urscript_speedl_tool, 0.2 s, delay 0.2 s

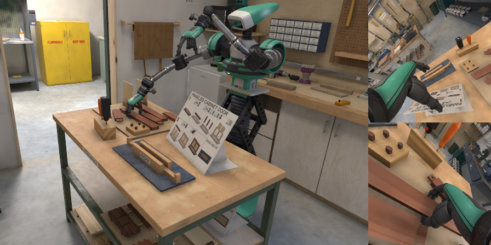R -280 674 1795, 0 100 0, -79 0 -61, 54, tips 15 12 124, 24 82 126, 6 81 125, -10 40 66, -21 39 60. L 31 223 1528, 0 100 0, 77 0 64, 96, tips 15 12 123, 23 -106 124, 6 -106 125, -10 -40 66, -21 -39 60. Base. Camera 700, 2 37 93, 100 -6 0

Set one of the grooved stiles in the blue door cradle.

speedl(in_tool([-0.001, -0.010, -0.020, -0.01, 0.00, -0.04]), a=5) # right
rq_move(111) # right
set_thumb([0.000, 0.000, 0.000]) # right
set_index([0.000, 0.000, 0.000]) # right
set_middle([0.000, 0.000, 0.000]) # right
set_ring([0.000, 0.000, 0.000]) # right
set_little([0.000, 0.000, 0.000]) # right
speedl(in_tool([0.000, 0.000, 0.000, 0.00, 0.00, 0.00]), a=5) # left
rq_move(0) # left
set_thumb([0.000, 0.000, 0.000]) # left
set_index([0.000, 0.000, 0.000]) # left
set_middle([0.000, 0.000, 0.000]) # left
set_ring([0.000, 0.000, 0.000]) # left
set_little([0.000, 0.000, 0.000]) # left
set_base([0.000, 0.000, 0.00])
